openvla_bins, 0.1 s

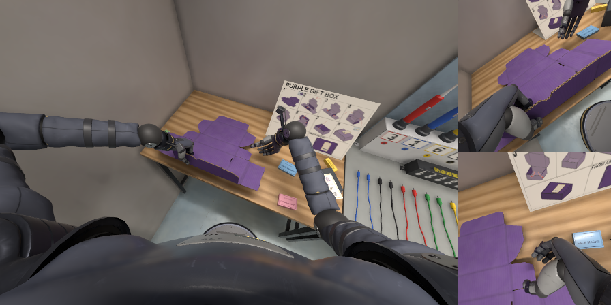R 131 -29 724, -78 29 55, 58 2 81, 50, tips 15 15 125, 21 79 125, 4 80 126, -12 80 122, -28 81 109. L -172 34 662, 4 74 67, -50 60 -63, 0, tips 16 -35 122, 21 -47 125, 4 -46 123, -12 -47 122, -28 -49 109. Base. Head 5 59. Camera 723, 0 -52 -86

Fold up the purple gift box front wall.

132 133 129 107 121 137 132 128 129 128 128 128 128 128 128 128 128 126 128 128 128 128 124 128 112 121 126 129 0 128 128 128 128 128 128 128 128 128 128 128 128 128 128 128 128 128 128 128 128
